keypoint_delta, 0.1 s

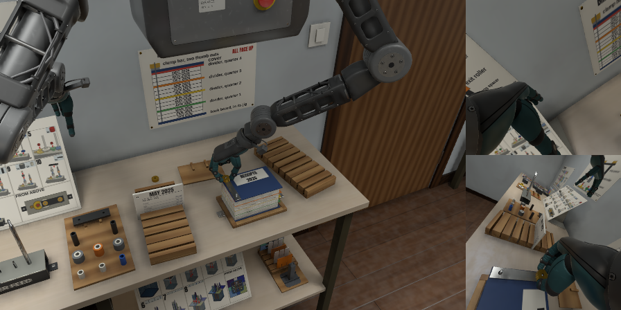R -21 804 927, 0 100 1, -100 0 4, 16, tips 12 31 124, 23 61 125, 6 63 125, -10 43 56. L -463 620 955, 0 100 0, 39 0 -92, 96, tips 15 12 123, 21 -106 124, 4 -106 125, -13 -107 122. Base. Camera 915, 0 61 79, 100 0 0

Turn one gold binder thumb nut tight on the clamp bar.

R500500500486500500515500499t510534484i498486495m499484492r500499500 L500500500
